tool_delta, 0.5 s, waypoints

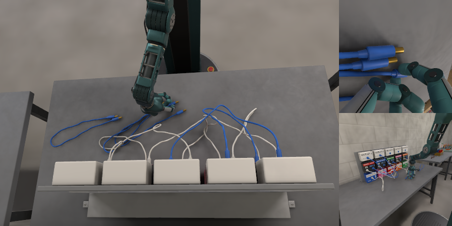R -116 1028 393, 53 81 25, 73 -59 35, 21, tips 0 29 106, 12 7 152, -12 7 152. Base. Camera 1799, -11 94 32, 99 11 0

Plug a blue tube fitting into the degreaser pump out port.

R500539445500500500485t500500500i480489487m520488489 B500500500
